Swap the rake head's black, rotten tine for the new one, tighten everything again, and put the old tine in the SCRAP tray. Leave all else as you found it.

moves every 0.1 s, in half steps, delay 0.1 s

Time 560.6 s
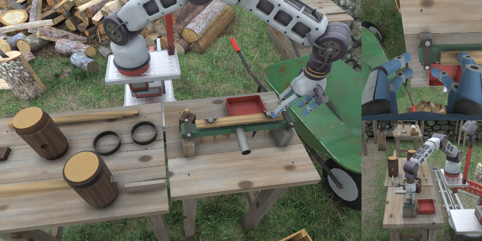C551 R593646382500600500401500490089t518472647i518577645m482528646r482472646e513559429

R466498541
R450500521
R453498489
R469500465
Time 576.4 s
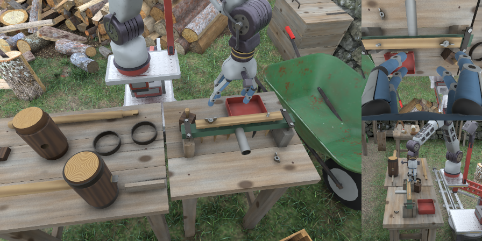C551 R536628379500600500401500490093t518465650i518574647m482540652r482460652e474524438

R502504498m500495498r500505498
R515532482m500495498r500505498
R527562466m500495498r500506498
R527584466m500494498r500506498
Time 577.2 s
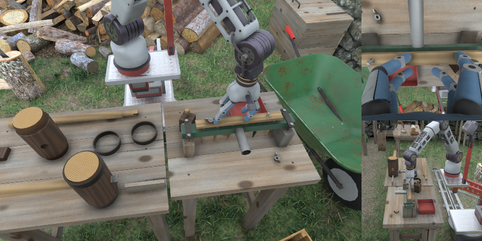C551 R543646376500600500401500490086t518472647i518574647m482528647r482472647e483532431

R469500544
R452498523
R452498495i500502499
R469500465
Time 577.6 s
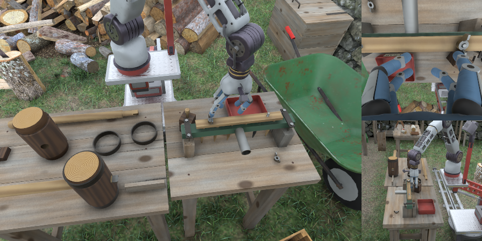C551 R535645381500600500401500490081t518472647i518569649m482528647r482473647e479528435

R492500448
R522500447
R544498460
R552500492
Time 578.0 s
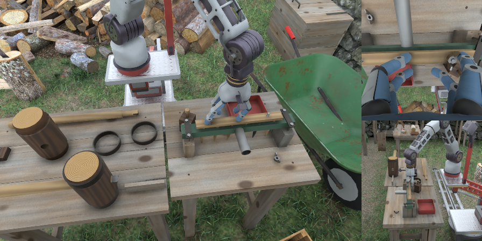C551 R537646372500600500400500491090t518472647i518579645m482528647r482473647e481531429

R543500521
R519498545
R492498553
R465498543
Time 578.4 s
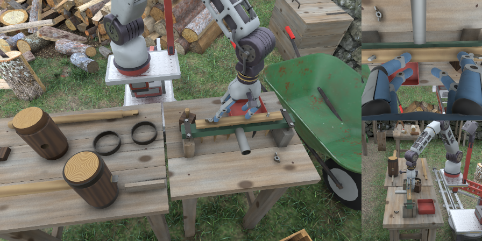C551 R542645379500600500401500490086t518472647i518574646m482528647r482473647e482530433

R452502521
R453500489
R469500463
R498500447
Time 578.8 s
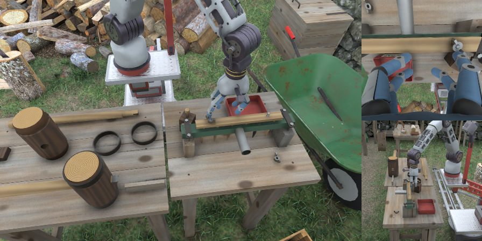C551 R534645379500600500400500490083t518472647i518571648m482528647r482473647e478528434

R524500445
R546498464
R552498494
R541500526
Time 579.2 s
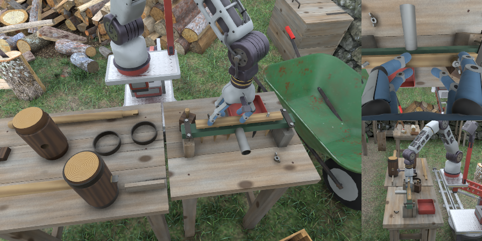C551 R540645372500600500400500491090t518472647i518579645m482528647r482473647e482532429

R519500545
R488498551
R465500543
R451500519
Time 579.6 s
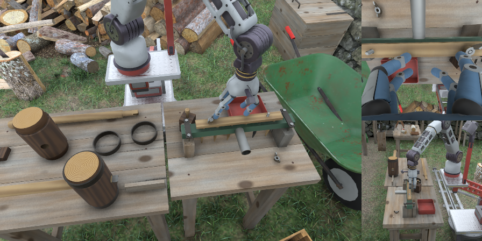C551 R540645381500600500401500490084t518472647i518572647m482528647r482473647e481529434

R453500489
R471500461
R496502447
R526500447
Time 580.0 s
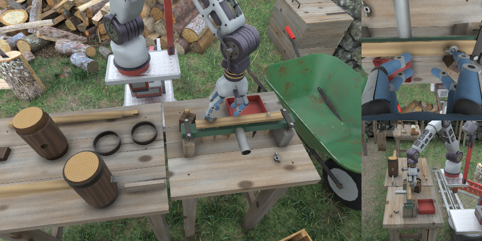C551 R534645376500600500400500491087t518472647i518575646m482528647r482473647e478529432

R546498464
R551498498
R541500526
R515500547
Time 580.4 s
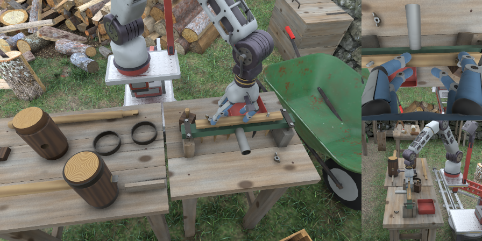C551 R542645374500600500400500490090t518472647i518578645m482528647r482473647e483532430

R488500551
R464500541
R451500519
R456500485
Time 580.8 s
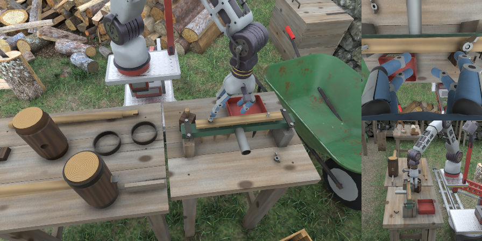C551 R537645382500600500401500490082t518472647i518570648m482528647r482473647e479528435

R471500461
R495500453
R513498455
R519498468
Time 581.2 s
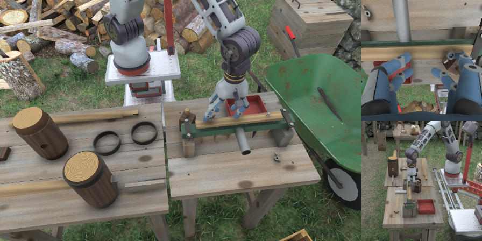C551 R534645374500600500400500491088t518472647i518576646m482528647r482473647e479529431

R515496482
R507480493
R494462497
R464462497
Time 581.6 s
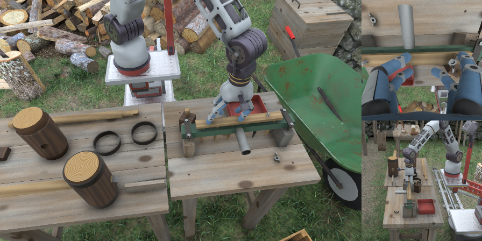C551 R536641372500600500400500490087t518472647i518576646m482528647r482473647e478529431

R434480494
R420498492
R428510491
R455524493
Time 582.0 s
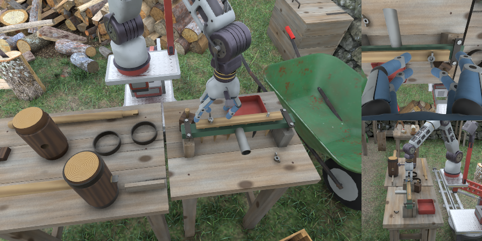C551 R522639370500600500400500490086t518472647i518575646m482528647r482473647e471525433

R482534497
R498526500
hold
hold
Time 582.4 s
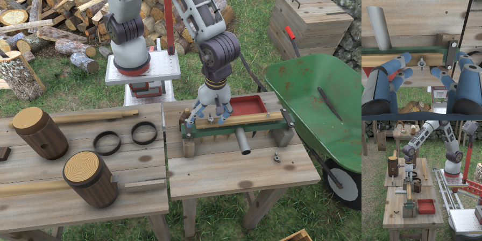C551 R519644370500600500400500490086t518472647i518574646m482528647r482473647e471526431

hold
Rt500509500i500499499m500492500r500509500
Rt500510500i500493502m500490500
Ri500481505
Ri500481505r500504500
Ri500481504
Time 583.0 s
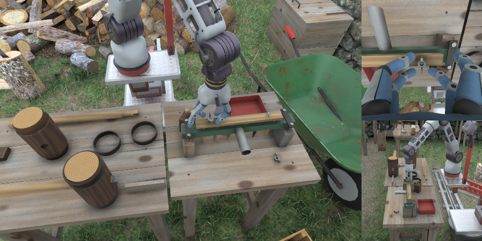C551 R519644370500600500400500490066t518482647i518564649m482519647r482481647e471526431

Ri500481502
Ri500481501
Ri500481500
Ri500481499
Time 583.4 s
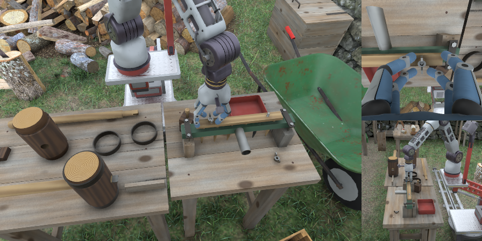C551 R519644370500600500400500490043t518482647i518541652m482518647r482482647e471526431

Ri500481498
Ri500485497
Ri500489497
Rt500502500i500487496m500498500r500502500
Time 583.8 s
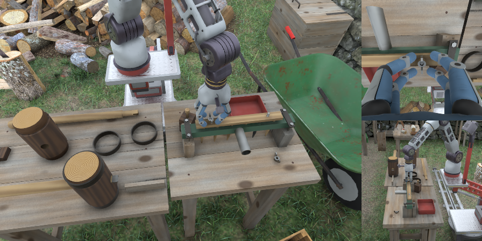C551 R519644370500600500400500490023t518482647i518521650m482518647r482482647e471526431

Rt500505500i500487497m500494500r500505500
Rr500505500
Rt500505500i500493499m500494500r500505500
Rt500505500i500499500m500494500r500505500
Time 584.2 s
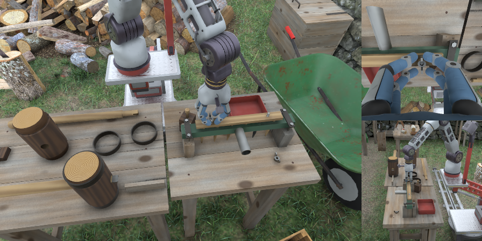C551 R519644370500600500400500490007t518487647i518509647m482513647r482486647e471526431

Rt500505500m500494500r500505500
Rt500505500i500500499m500494500r500505500
Rt500505500m500495500r500505500
Rt500500499m500499499r500503500
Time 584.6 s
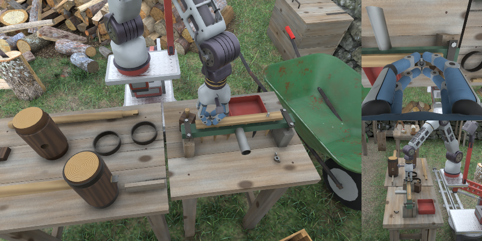C551 R519644370500600500400500490002t518492647i518510647m482508648r482491647e471526431

Rt500506497i500488496m500489495r500509496
R500502500t500512493i500479490m500480489r500518490
Rt500517492i500473486m500473485r500524486
R502500500500494500500i500475486
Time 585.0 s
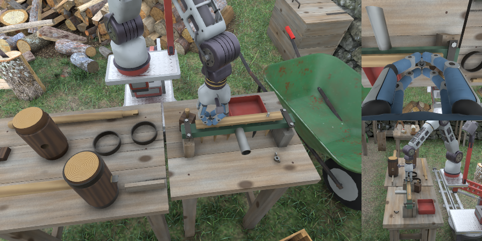C551 R519644370500600500400500490000t518493646i518508646m482507647r482492646e471526431

R502500500500460500500m500475486
R500500500500422500500t500515492
R500500500500400500500i500476487
R500500500500396500500
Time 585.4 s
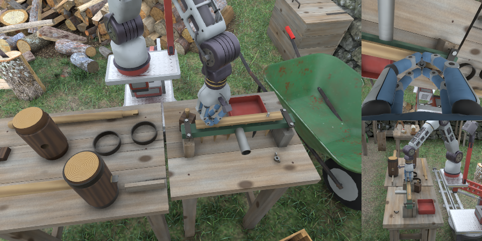C551 R519644370500600500415500448000t519494646i518508646m482507647r482492646e471526431

R500500500502396500500
R500500500502396500500
R500500500500398500500
R500500500500398500500
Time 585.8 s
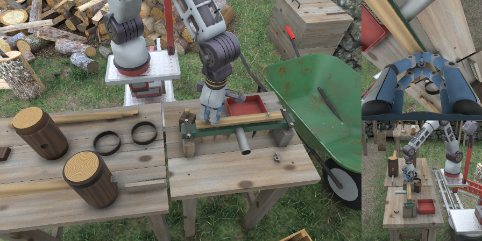C551 R519644370500600500471500404000t519493646i518508646m482507647r482492646e471526431

R500500500500396500500
R500500500500396500500
R500500500500398500500
R500498500500404500500
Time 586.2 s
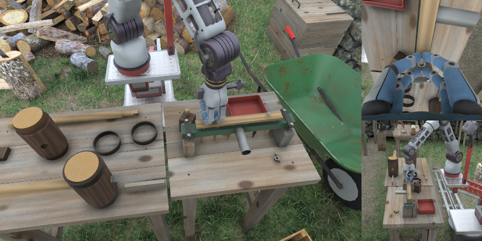C551 R519644370500600500542500409000t519493646i518507646m482507647r482492646e471526431

R500488500500436500500
R500478500
R500472498
R500472500
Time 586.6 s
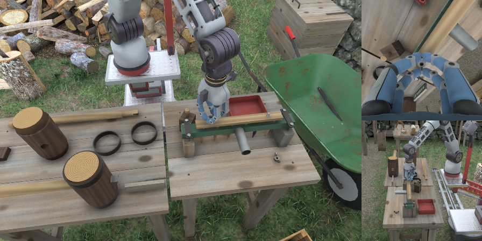C551 R519640370500600500565499424000t519493646i518508646m482507647r482492646e470525433

R500480500
hold
hold
hold
R498492486500528502500
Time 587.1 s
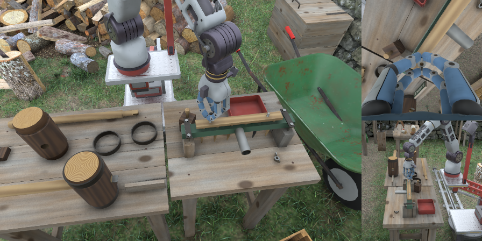C551 R519638370500600500565499424000t519493646i518508646m482507647r482492646e469524434

R494484471500558500500
R492490456500586500500
R491500450500604500500
R492508444500612500500
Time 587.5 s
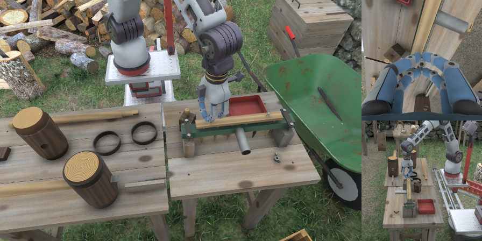C551 R518636364500600500526500404000t519493646i518508646m482507647r482492646e469526429

R492510446498612500500
R490514446498612500500
R492522448500614500500
R491540450500614500500
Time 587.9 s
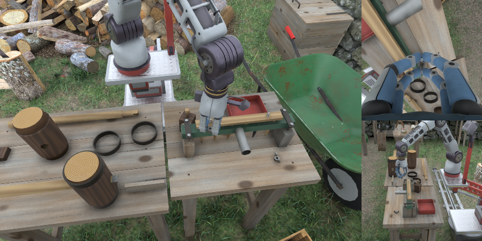C551 R517638353500600500450500414000t519493646i518508646m482507647r482492646e471531422

R494562459498608500500
R496586475498588500500
R500602490498566500500
R500608498500550500500
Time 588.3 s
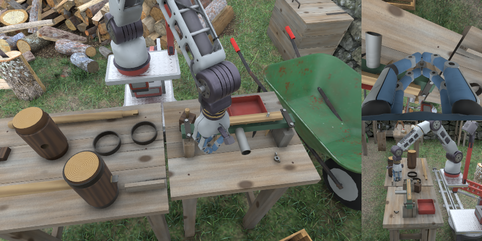C551 R516652345500600500406500466000t519493646i518508646m482507647r482492646e474539413

R500600500498540500500
R500588500498524500500
R500574500500510500500
R500562500
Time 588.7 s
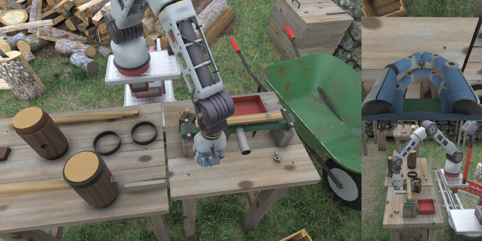C551 R516672345500600500401500489000t519493646i518508646m482507647r482492646e478548406

R500548500
R502528500498500500500
hold
hold
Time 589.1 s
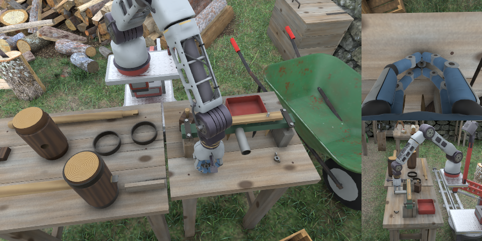C551 R516680345500600500401500490000t519494646i518508646m482507647r482493646e480551404

hold
Rt500493499i500504499m500504499r500496499
Rt500494499m500504500
Rt500494498r500496499
Rt500494498i500504499m500504499r500496499
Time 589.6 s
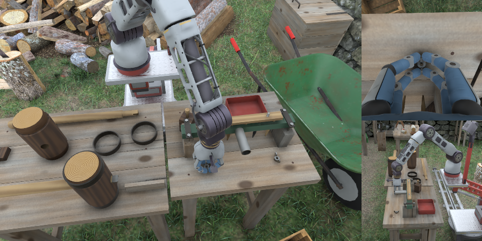C551 R516681345500600500401500490005t519489645i518510645m482509646r482490645e480551403

Rt500490501i500505500m500504500r500495500
Rt500487502i500506500m500504499r500494500
Rt500485503i500507501m500506500r500493501
Ri500507501m500506500r500492501
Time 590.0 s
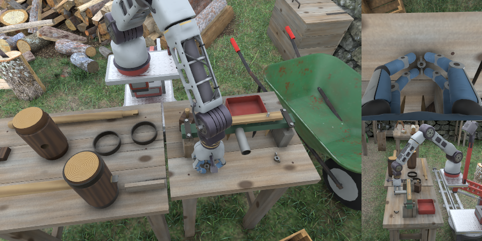C551 R516681345500600500401500490022t519477646i518515645m482513646r482484645e480551403

Ri500508501m500507501r500492501
Ri500507501m500507501r500492501
Ri500507501m500507501r500492501
Ri500507501m500507501r500492501
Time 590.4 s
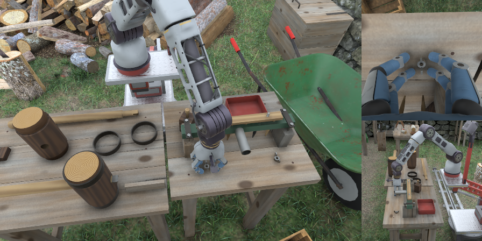C551 R516681345500600500401500490038t519469647i518523646m482521646r482476646e480551403

R500494500t500502500i500505500m500507500r500496500
R498466500t500499500i500506500m500509500r500495500
R498434500i500505500
R500404500t500498500
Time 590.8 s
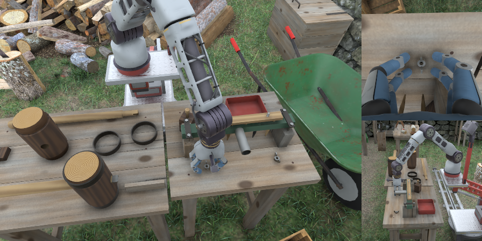C551 R516676345500600500401500490045t519469647i518530647m482529647r482469647e478547406

R502390500i500502500
R500382500
R502384502502498500500
R514392512502480500500
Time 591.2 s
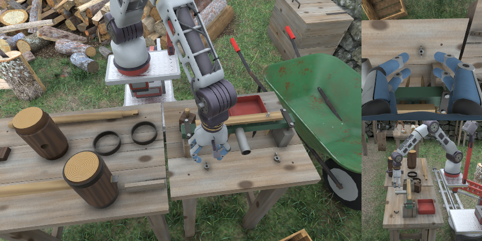C551 R516654345500600499401500490049t519468647i518533647m482532647r482468647e473537414

R531406525500460500500
R549440540500438500500
R560474547502422500500
R565498552502414500500
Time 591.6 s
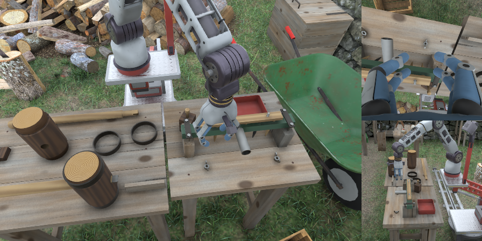C551 R523638351500600500409500458049t519468647i518533647m482533647r482467647e474532422

R565506552500412500500
R565510552500412500500
R565512552502414500500
R565510552502414500500
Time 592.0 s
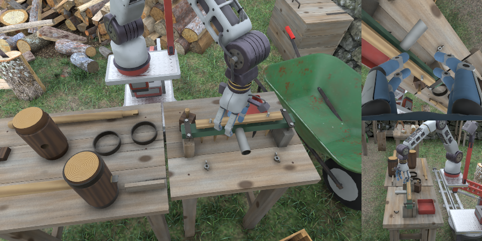C551 R536639362500600500450500413049t519468647i518533647m482533647r482467647e480533426

R561510550500418500500
R552508542500430500500
R538506532500448500500
R522504515502470498500
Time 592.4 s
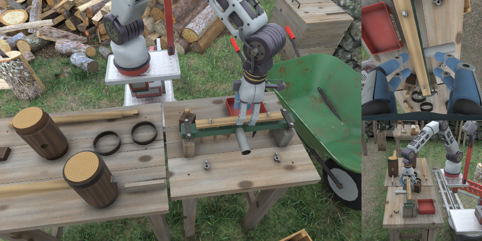C551 R548640372499600500502500400049t519468647i518533647m482533647r482467647e486534430

R507500505
hold
hold
hold
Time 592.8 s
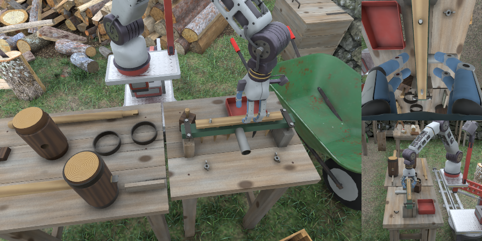C551 R549641373500600500510500401049t519468647i518533647m482533647r482467647e486534430

hold
R500524500t500504500i500496500m500497500r500504500
R500546502t500505500i500495500m500495500r500505500
R500552500t500505500i500495500r500505500
